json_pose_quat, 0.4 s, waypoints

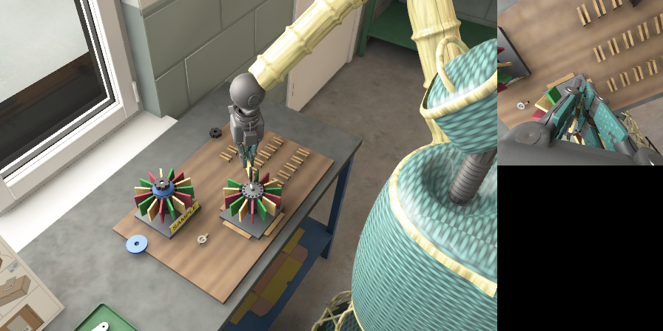R 574 -18 160, 2 0 -100, -66 -75 -1, 6. Camera 59 681 1046, 40 -56 -73, -81 -59 0
{"arm": {"position": [0.574, -0.018, 0.160], "rotation": [0.005, -0.935, 0.354, -0.008], "gripper": 0.006}}

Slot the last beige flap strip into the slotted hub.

{"arm": {"position": [0.574, -0.018, 0.150], "rotation": [0.002, -0.935, 0.354, -0.001], "gripper": 0.000}}
